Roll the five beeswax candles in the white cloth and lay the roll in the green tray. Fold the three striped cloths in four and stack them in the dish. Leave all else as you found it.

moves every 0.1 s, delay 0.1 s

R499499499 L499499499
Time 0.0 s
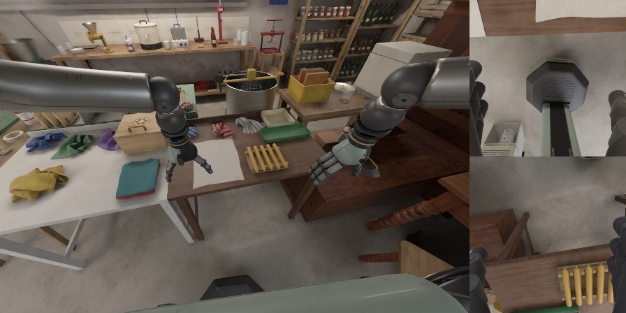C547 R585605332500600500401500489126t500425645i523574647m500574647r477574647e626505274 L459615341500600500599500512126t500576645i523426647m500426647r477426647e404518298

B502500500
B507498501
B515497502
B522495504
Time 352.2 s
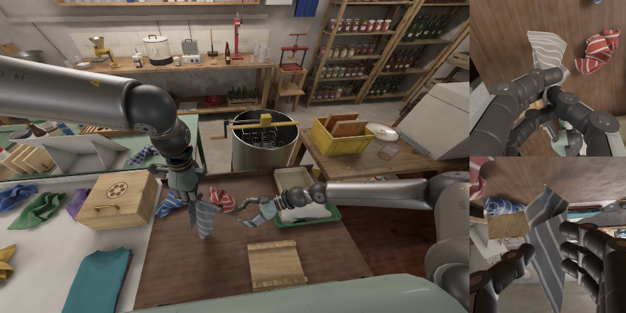C547 R507655319410541489512500401026t500477645i523521646m500521646r477521647e624576295 L469608314500600500521500598000t500508645i523505644m500490649r477504644e402511293

R491498500500500505500 L499499499500509500500
R491498500500500505500 L499499498500509500500
R491498499500500505500 L499499498500508499500
R493498499499500504500 L499500499500507499500
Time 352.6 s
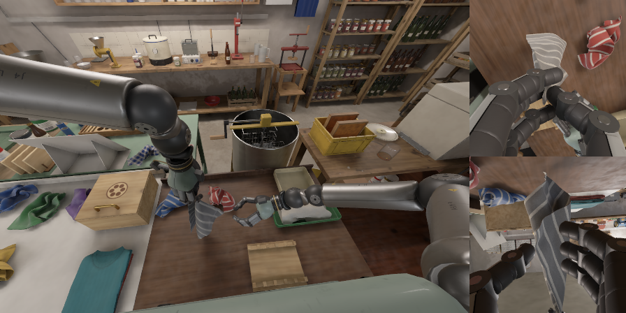C547 R503654319407534489512500401026t500477645i523521646m500521646r477521647e622579295 L469607314500600500533500594000t500508645i523505644m500490649r477504644e402510293

R495499500499500503500 L499500499500506500500
R496499500500500502500 L500499499500504500500
R497499499 L500499499500502500500
hold
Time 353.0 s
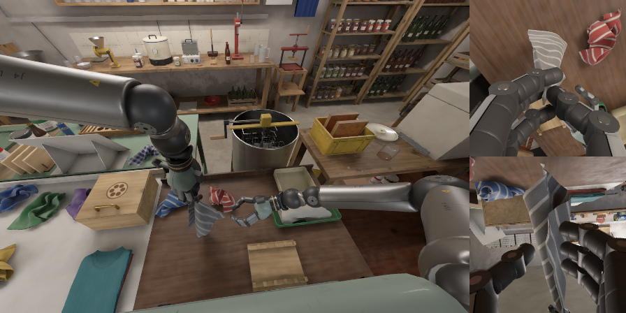C547 R501654320406531488512500401026t500477645i523521646m500521646r477521647e621581296 L469607314500600500540500592000t500508645i523505644m500490649r477504644e402510293

hold
hold
hold
hold
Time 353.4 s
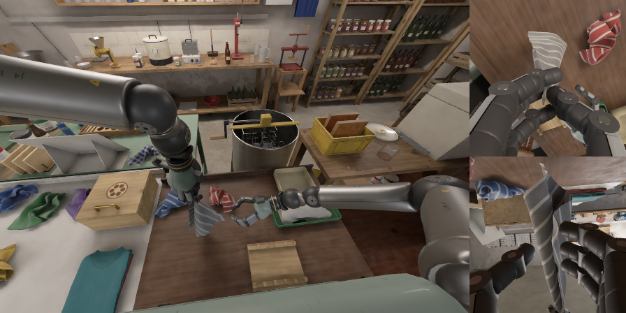C547 R501654320406531488512500401026t500477645i523521646m500521646r477521647e621581296 L469607314500600500540500592000t500508645i523505644m500490649r477504644e402510293

hold
hold
hold
hold
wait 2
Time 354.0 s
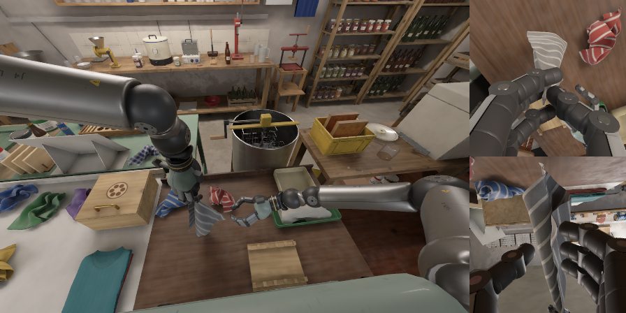C547 R501654320406531488512500401026t500477645i523521646m500521646r477521647e621581296 L469608314500600500540500592000t500508645i523505644m500490649r477504644e402510293

hold
hold
hold
hold
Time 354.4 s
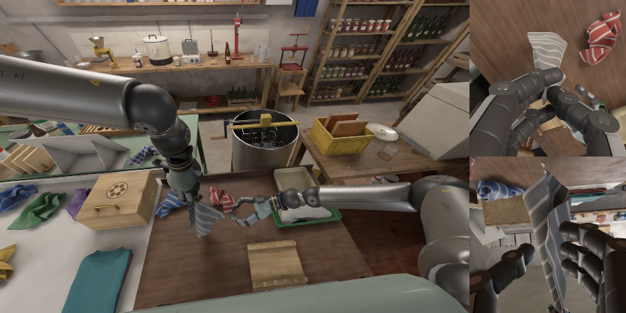C547 R501654320406531488512500401026t500477645i523521646m500521646r477521647e621581296 L469608314500600500539500592000t500508645i523505644m500490649r477504644e402510293

hold
hold
hold
hold
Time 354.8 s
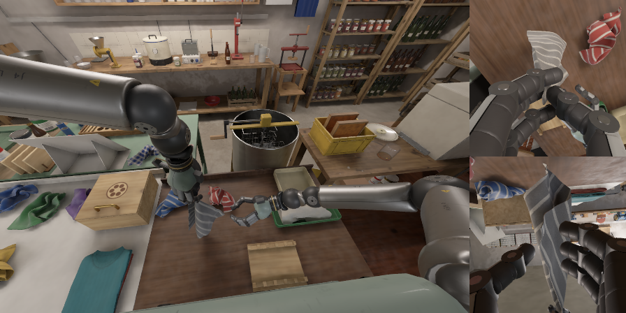C547 R501654320406531488512500401026t500477645i523521646m500521646r477521647e621581296 L469608314500600500539500592000t500508645i523505644m500490649r477504644e402510293

hold
hold
hold
hold
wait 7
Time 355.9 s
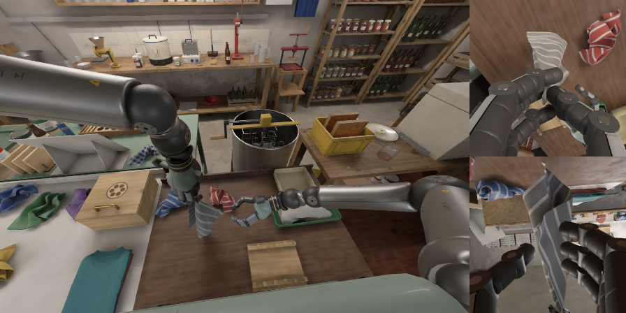C547 R501654320406531488512500401026t500477645i523521646m500521646r477521647e621581296 L469608314500600500539500592000t500508645i523505644m500490649r477504644e402510293

hold
hold
hold
hold
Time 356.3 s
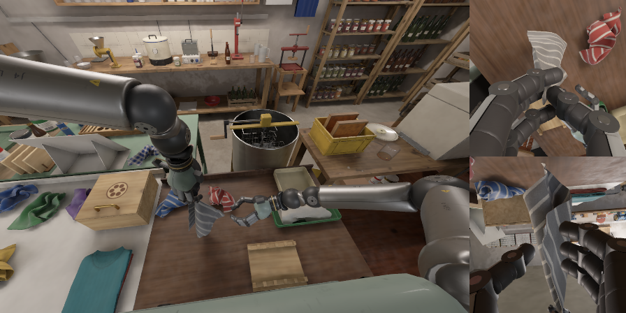C547 R501654320406531488512500401026t500477645i523521646m500521646r477521647e621581296 L469608314500600500539500592000t500508645i523505644m500490649r477504644e402510293

hold
hold
hold
hold
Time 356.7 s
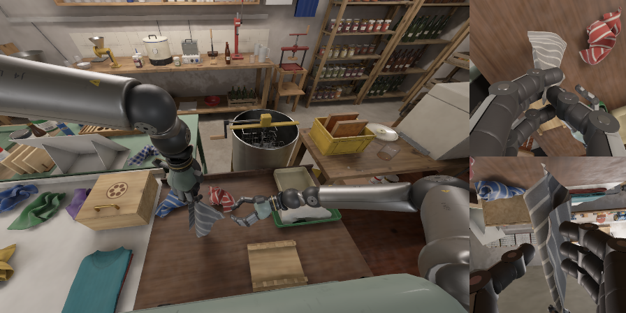C547 R501654320406531488512500401026t500477645i523521646m500521646r477521647e621581296 L469607314500600500539500592000t500508645i523505644m500490649r477504644e402510293

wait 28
Rt500497500i500503500m500503500r500503500
Rt500494500i500506500m500506500r500506500
R499499498t500491500i500510500m500510500r500509500
Rt500489500i500511500m500511500r500511500
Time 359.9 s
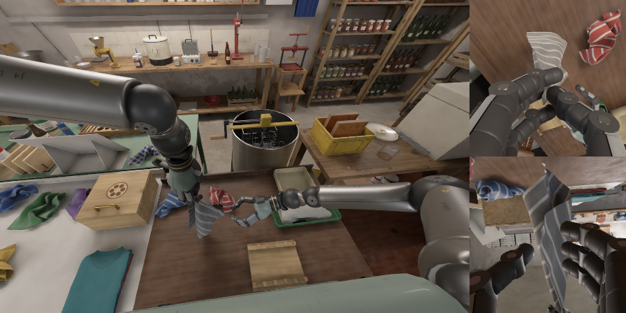C547 R501654320406531488512500401032t500474645i523524646m500524646r477524647e621581296 L469608314500600500539500592000t500508645i523505644m500490649r477504644e402510293

Rt500490500i500510500m500510500r500509500
Ri500506500
Rr500503500
hold
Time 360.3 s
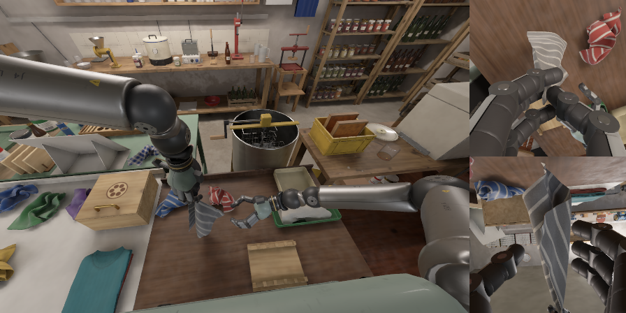C547 R501654319406531488512500401053t500464645i523534646m500535646r477534647e621581296 L469608314500600500539500592000t500508645i523505644m500490649r477504644e402510293

hold
R499499498
R498498498
R498498497
R498498497
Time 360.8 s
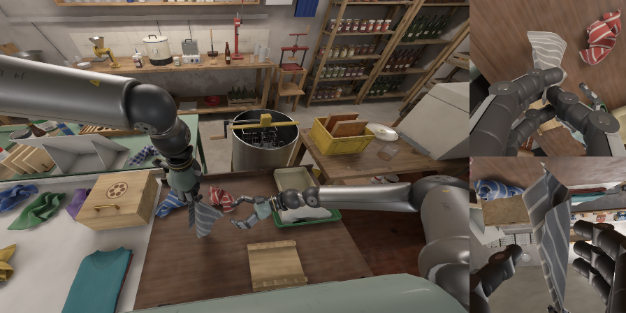C547 R501653319406531488512500401054t500464645i523535646m500535646r477534647e622581296 L469607314500600500539500592000t500508645i523505644m500490649r477504644e402510293

R498499497
R497499497
R497498497
hold
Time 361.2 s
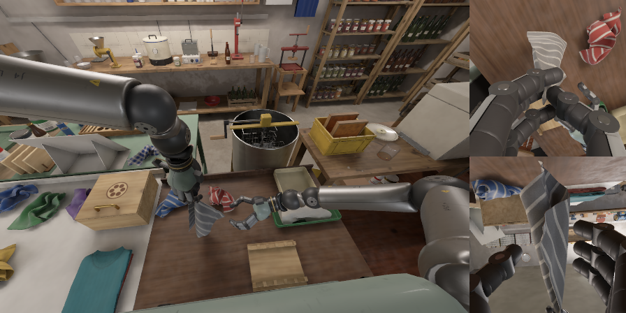C547 R500653318406531488512500401054t500464645i523535646m500535646r477534647e621581296 L469608314500600500539500592000t500508645i523505644m500490649r477504644e402510293

R499499498
R499499498
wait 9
R498499499
R497500499
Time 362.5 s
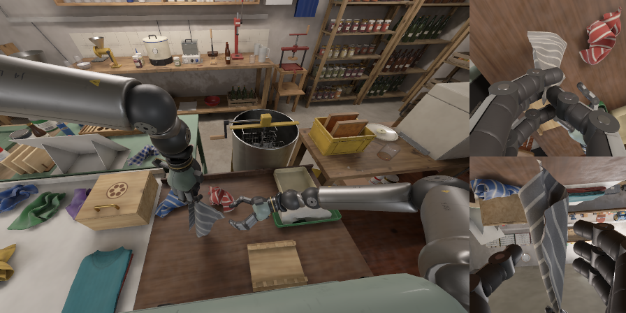C547 R500653318406531488512500401054t500464645i523535646m500535646r477534647e621581296 L469607314500600500539500592000t500508645i523505644m500490649r477504644e402510293

R495500498
R493500498
R492501498
R492501499
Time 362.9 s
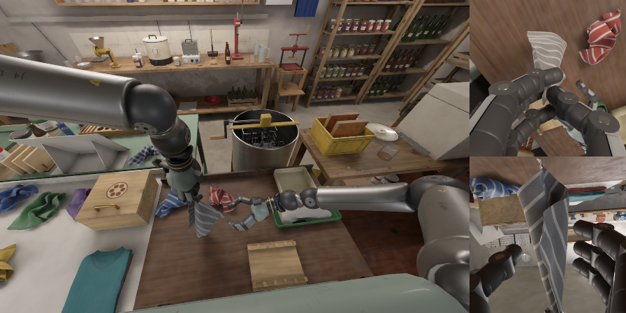C547 R497653317406531488512500401054t500464645i523535646m500535646r477534647e620582297 L469608314500600500539500592000t500508645i523505644m500490649r477504644e402510293

R491501498
R491501498
R491501498
R491500498
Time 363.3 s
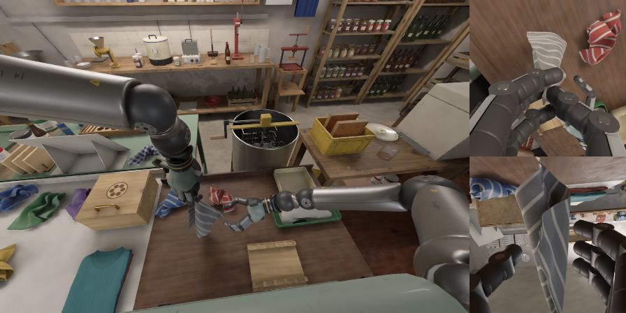C547 R494654317406531488512500401054t500464645i523535646m500535646r477534647e618584298 L469608314500600500539500592000t500508645i523505644m500490649r477504644e402510293

R491500498
R491501498500500501500
R492501498e493503505
R493500498e494501505
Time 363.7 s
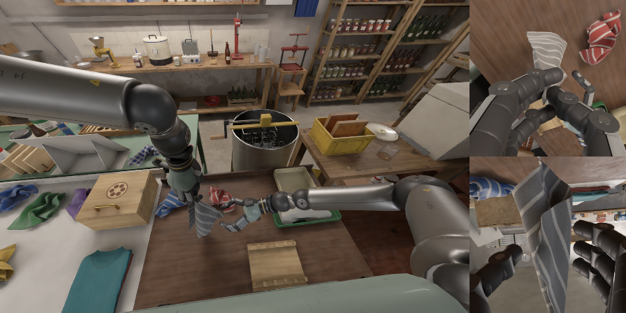C547 R490655317405530488512500401054t500464645i523535646m500535646r477534647e615585300 L469608314500600500540500592000t500508645i523505644m500490649r477504644e402510293

R494500499e496501503
R496501498e497502502
hold
hold
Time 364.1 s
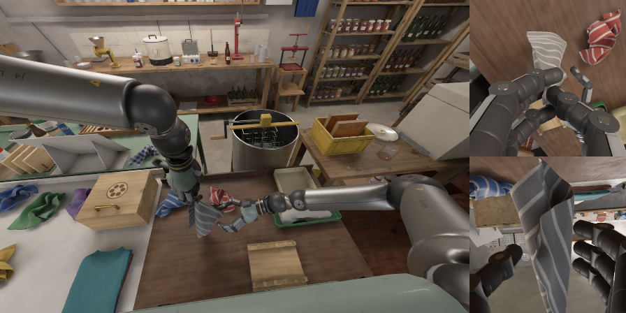C547 R488655316405530488512500401054t500464645i523535646m500535646r477534647e614586301 L469608314500600500540500592000t500508645i523505644m500490649r477504644e402510293

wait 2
Rt500504500i500497500m500497500r500496500
Rt500505500i500495500m500495500r500495500
Rt500505500r500495500
Rt500505500i500495500m500495500r500495500
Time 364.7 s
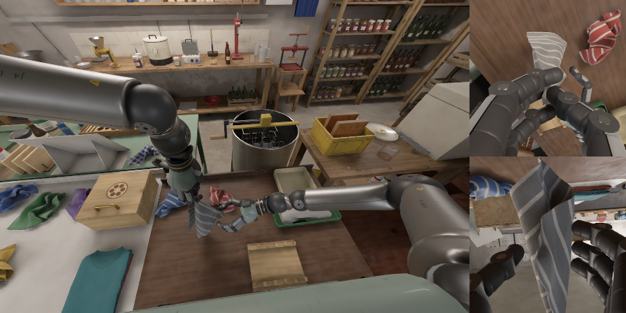C547 R488655316405530488512500401047t500467645i523531647m500531647r477531647e614586301 L469607314500600500539500592000t500508645i523505644m500490649r477504644e402510293

Rt500506500i500495500m500495500r500495500
Rt500506500i500495500m500495500r500495500
Rt500506500i500495500m500495500r500495500
Rt500506500i500495500m500495500r500495500
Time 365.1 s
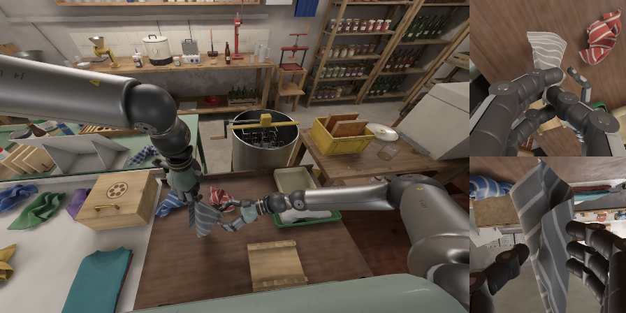C547 R488655316405530488512500401036t500473645i523526646m500526646r477525647e614586301 L469607314500600500539500592000t500508645i523505644m500490649r477504644e402510293

Rt500506500i500495500m500495500r500495500
Rt500506500i500495500m500495500r500495500
Rt500506500i500495500m500495500r500495500
Rt500506500i500495500m500495500r500495500
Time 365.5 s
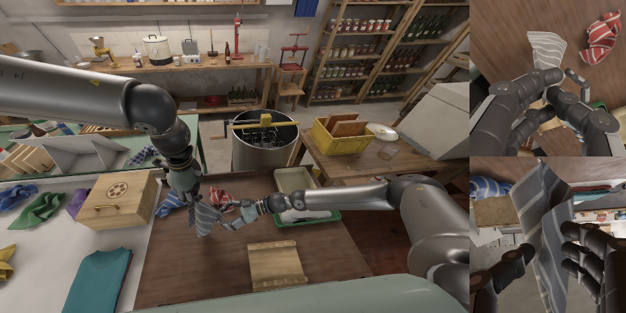C547 R488655316405530488512500401024t500479645i523520646m500521646r477520647e614586301 L469607314500600500539500592000t500508645i523505644m500490649r477504644e402510293

Rt500506500i500495500m500495500r500495500
Rt500506500i500495500m500495500r500495500
Rt500506500i500495500m500495500r500495500
Rt500506500i500495500m500495500r500495500
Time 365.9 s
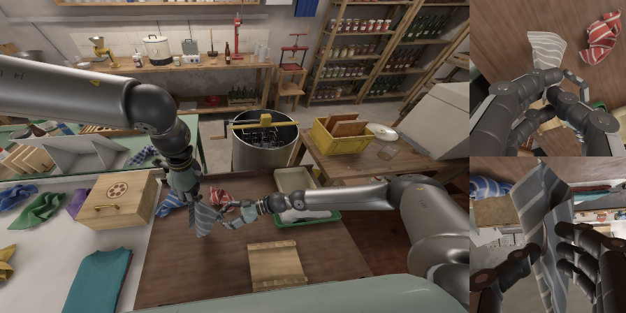C547 R488655316405530488512500401013t500485645i523515647m500515647r477514647e614586301 L469607314500600500539500592000t500508645i523505644m500490649r477504644e402510293

Rt500506500i500495500m500495500r500494500
Rt500506500i500495500m500495500r500494500
Rt500506500i500495500m500495500r500494500
Rt500506500i500495500m500495500r500494500
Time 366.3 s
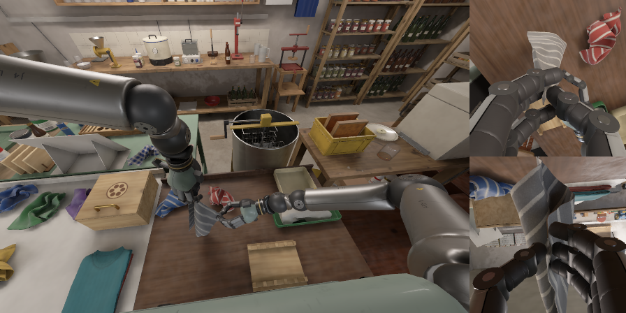C547 R488655316405530488512500401001t500491645i523509647m500510647r477508647e614586301 L469607314500600500539500592000t500508645i523505644m500490649r477504644e402510293

Rt500506500i500495500m500495500r500494500
Rt500506499i500495500m500494499r500494499
Ri500495500m500493499
Rt500503499i500495500m500497499
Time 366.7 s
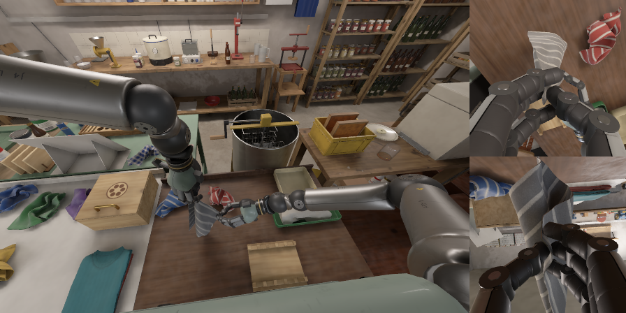C547 R488655316405530488512500401000t500493647i523504647m500510648r477502647e614586301 L469607314500600500539500592000t500508645i523505644m500490649r477504644e402510293

Rt500508497i500498499m500494498r500498499
Rt500512494i500497498m500492496r500496498
Rt500515493i500497498m500490496r500495498
Ri500497498
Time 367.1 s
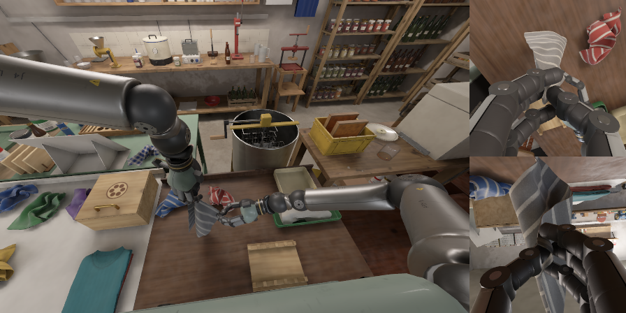C547 R488655316405530488512500401000t500495646i523500645m500510648r477499645e614586301 L469607314500600500539500592000t500508645i523505644m500490649r477504644e402510293

hold
hold
hold
hold
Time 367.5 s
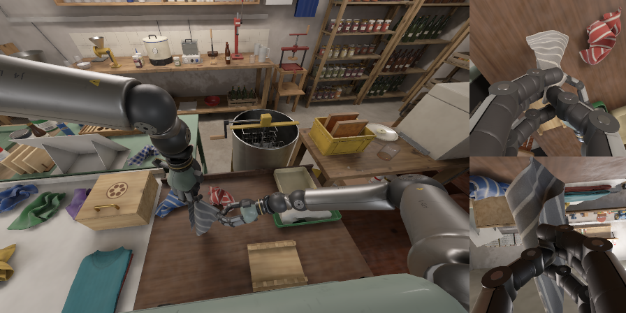C547 R488655316405530488512500401000t500497645i523498644m500511648r477497645e614586301 L469607314500600500539500592000t500507645i523505644m500490649r477504644e402510293

hold
hold
hold
hold
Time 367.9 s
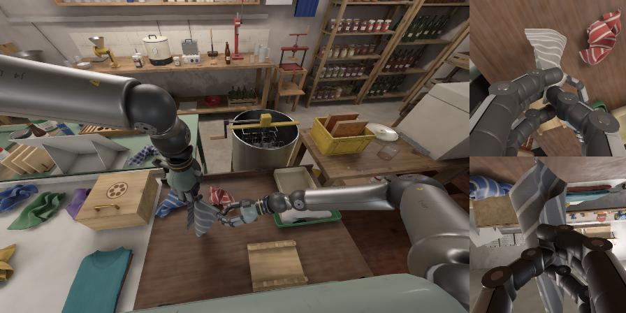C547 R488655316405530488512500401000t500497645i523498644m500511648r477497645e614586301 L469607314500600500540500592000t500507645i523505644m500490649r477504644e402510293

hold
hold
hold
hold
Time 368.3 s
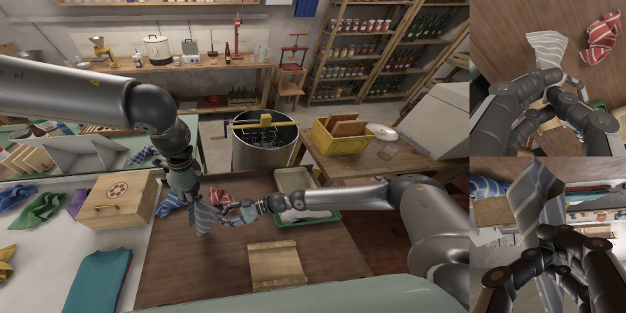C547 R488655316405530488512500401000t500497645i523498644m500511648r477497645e614586301 L469607314500600500540500592000t500507645i523505644m500490649r477504644e402510293

hold
hold
hold
hold
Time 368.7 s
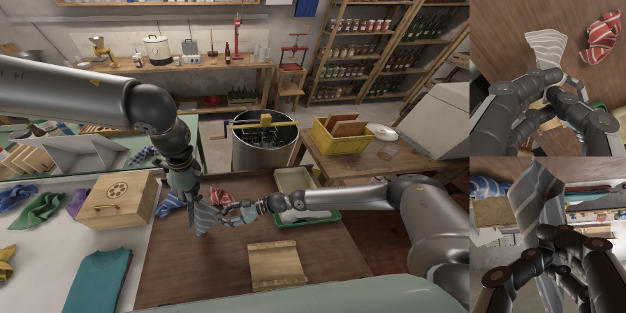C547 R488655316405530488512500401000t500497645i523498644m500511648r477497645e614586301 L469607314500600500540500592000t500507645i523505644m500490649r477504644e402510293

hold
hold
hold
hold
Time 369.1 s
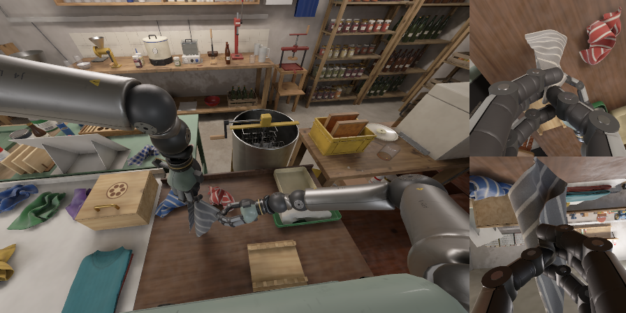C547 R488655316405530488512500401000t500497645i523498644m500511648r477497645e614586301 L469607314500600500539500592000t500507645i523505644m500490649r477504644e402510293

hold
hold
hold
hold
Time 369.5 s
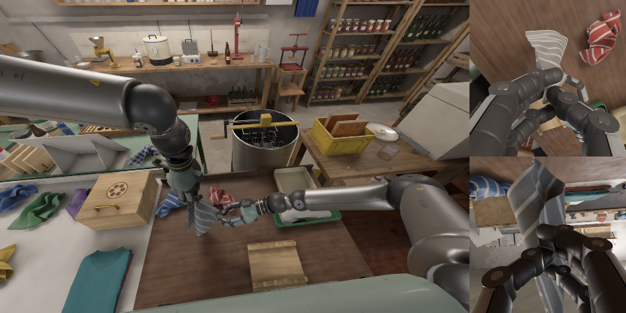C547 R488655316405530488512500401000t500497645i523498644m500511648r477497645e614586301 L469607314500600500539500592000t500507645i523505644m500490649r477504644e402510293

hold
R501498500501500498500 L497500498500499500500
R502496500501500496500 L495501499500498499500
R503494501501500494500 L493502499500497499500
R505492502501501491500 L490502499500496498500
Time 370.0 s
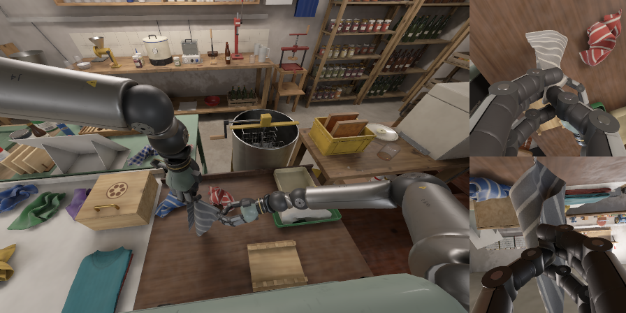C547 R489654317407535489512501401000t500497645i523498644m500511648r477497645e615583301 L467608314501600500537500593000t500507645i523505644m500490649r477504644e400511292

R506490502501500489500 L488503500500495498500
R505489502501500488500 L488504500500494498500
R505488503501500488500 L488504501500494498500
R505488503501500488500 L488505501500494497500
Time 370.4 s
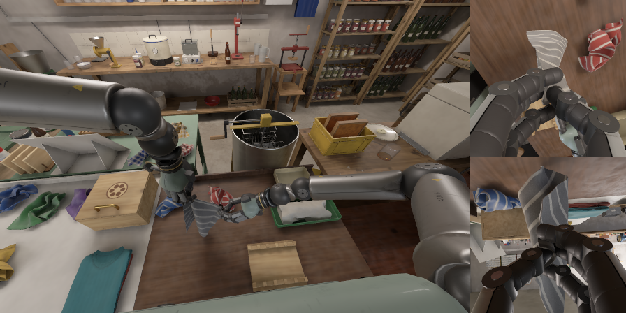C547 R492650318415551490511500401000t500497645i523498644m500511649r477496644e617575303 L462610315504600500529499596000t500507645i523505644m500490649r477504644e394514289

R504488503501500488500 L488505500500494497500e487506492
R504487503502499487500 L489506500499494498500
R504487503502499488500 L490505501500494498500
R503487503501500488500 L490506501500494498500
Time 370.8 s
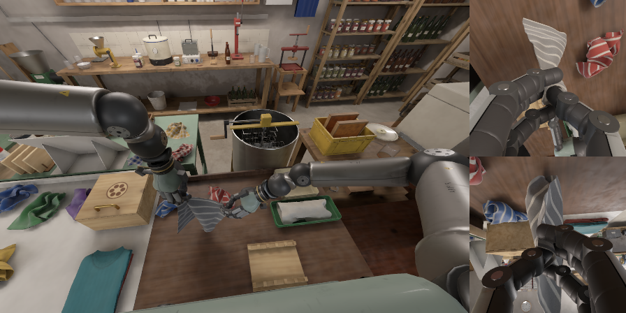C547 R494645320425566492512501401000t500497645i523498644m500512649r477496644e615567307 L457613316508600500520499598000t500507645i523505644m500490649r477504644e388517286

R502487502501500487500 L490507500500494498500
R502486502501500487500e484476516 L491507501500494497500
R502486502501500488500 L491506501500494497500
R502486502502500488500 L491507501500493498500
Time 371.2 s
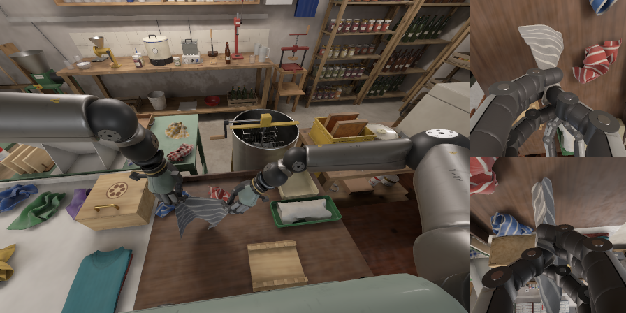C547 R496639321439579493511500401000t500497645i523498644m500512649r477496644e610557313 L453616316512599500511498599000t500507645i523505644m500490649r477504644e383521283

R501486502502500488500 L492508500500494498500
R501486502501500488500 L493508500500494498500
R500485503501500487500 L493507501500494498500
R500485503501500487500 L494507501500494497500
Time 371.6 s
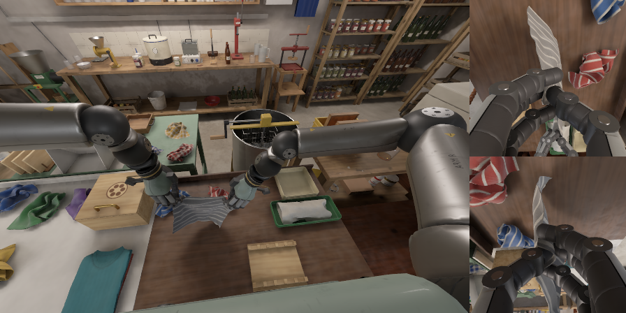C547 R497634323455589495511500401000t500497645i523498644m500512649r477496644e600548319 L450620317515599501501499600000t500507645i523505644m500490649r477504644e379525280

R499485502502500487500 L495508501500494497500
R499486501502500488500 L495509501500494498500
R499487502501500489500 L496508501500495498500
R499488501500500491500 L497506500499495498500
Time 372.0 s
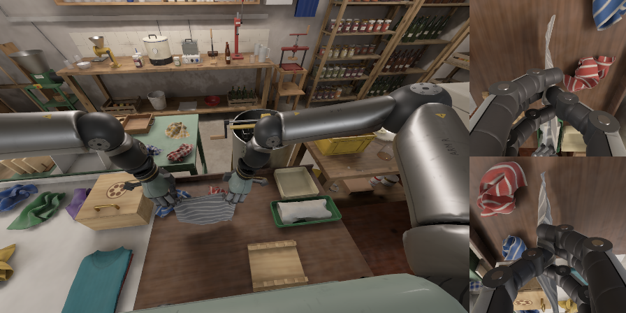C547 R497628324472596497511501401000t500497645i523498644m500512649r477496644e588538323 L448624318519598502492499600000t500507645i523505644m500490649r477504644e376529278

R499491500501500493500 L498504500500496499500
R500494501501500495500 L499503500500498499500
R501497500
R501498499500500499500
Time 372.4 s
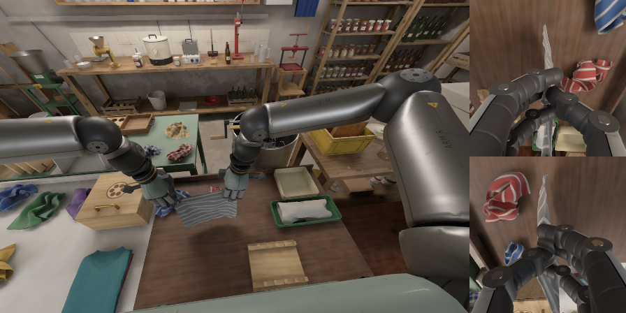C547 R496625325479598498511500401000t500497645i523498644m500512649r477496644e582534324 L447625319521598502489500599000t500507645i523505644m500490649r477504644e375531277

hold
hold
L501499499
hold
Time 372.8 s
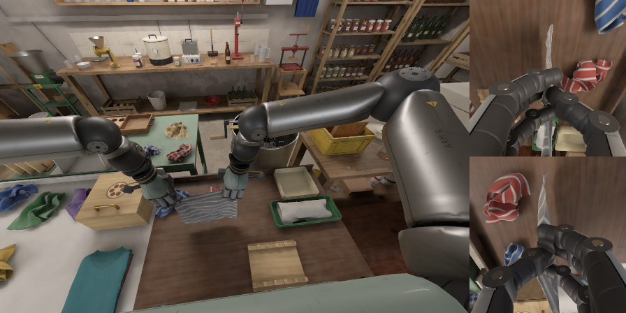C547 R496625325480598498511500401000t500497645i523498644m500512649r477496644e582534324 L447625319521598502489500599000t500507645i523505644m500490649r477504644e375531277

hold
hold
hold
R502500499 L502499499
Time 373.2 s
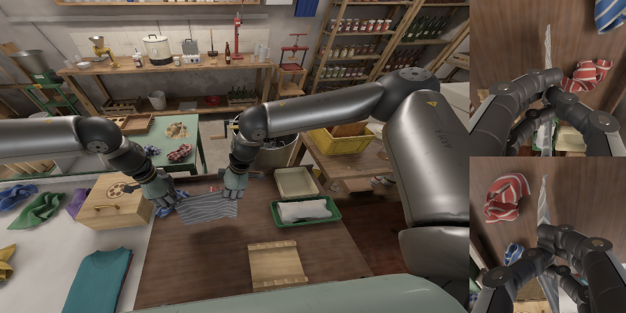C547 R496625325480598498511500401000t500497645i523498644m500512649r477496644e582534324 L447625319521598502489500599000t500507645i523505644m500490649r477504644e375531277

L503499499
hold
L501499499
hold
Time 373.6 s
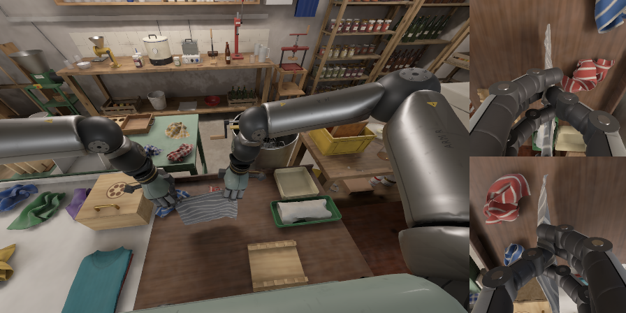C547 R496625325480598498511500401000t500497645i523498644m500512649r477496644e582534324 L448625319521598502489500599000t500507645i523505644m500490649r477504644e375531277

hold
hold
hold
hold
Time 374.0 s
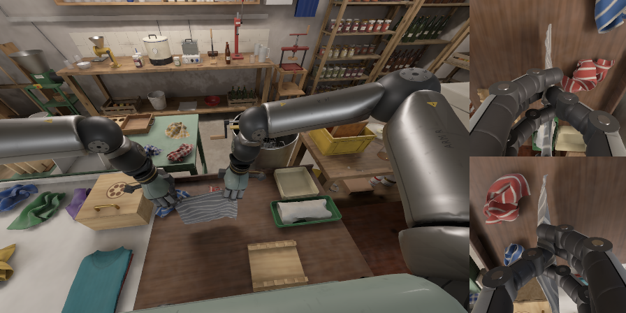C547 R496625325480598498511500401000t500497645i523498644m500512649r477496644e582534324 L448625319521598502489500599000t500507645i523505644m500490649r477504644e375531277

hold
hold
hold
hold
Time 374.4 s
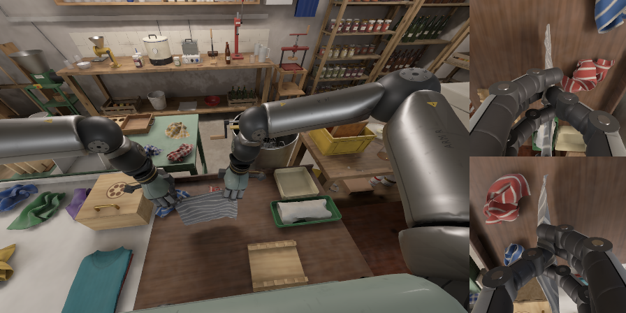C547 R496625325480598498511500401000t500497645i523498644m500512649r477496644e582534324 L448625319521598502489500599000t500507645i523505644m500490649r477504644e375531277

hold
R501501501500499500500e499498500 L501501502500499500500
R500504504 L500504504
R499507506 L500508505
R499512505 L500511506e506502508
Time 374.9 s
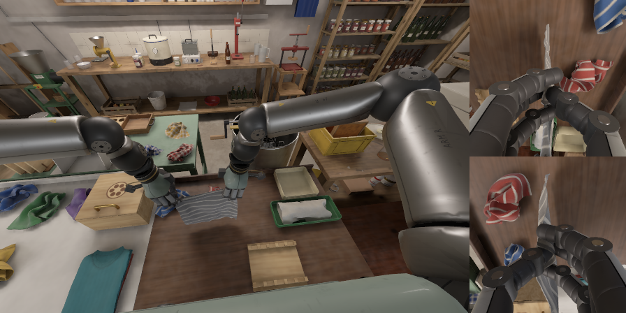C547 R496627327480598498512500401000t500497645i523498644m500512649r477496644e581535324 L447627321521598502488500599000t500507645i523505644m500490649r477504644e376532279

R500516502 L501515503
R501518498 L502518498
R501519493 L502520494
R502519490 L502519491
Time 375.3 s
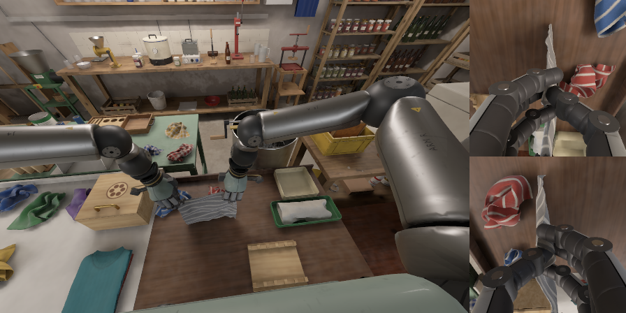C547 R496635326480598498512500401000t500497645i523498644m500512649r477496644e580540325 L448635321521598502488500599000t500507645i523505644m500490649r477504644e377535281

R502519488 L501518488
R502517488 L502517487
R502516487 L503516486
R503516485 L502515485
